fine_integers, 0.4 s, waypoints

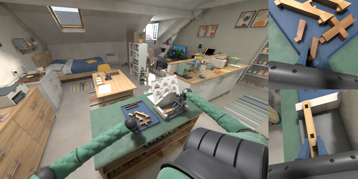R 445 -808 931, 11 58 -81, 98 -19 0, 21. L 529 -369 880, 26 -42 -87, -85 -53 1, 29. Base. Camera 131 -63 1610, 68 -49 -54, -59 -81 0
44491,-80838,93076,-20502,-16946,-6719,2148,52942,-36933,87990,24627,-13596,6520,2882,0,0,0

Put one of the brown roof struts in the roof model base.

44524,-80897,92984,-20545,-16954,-6604,3648,52877,-36902,88011,24599,-13592,6619,0,-6,-1,0
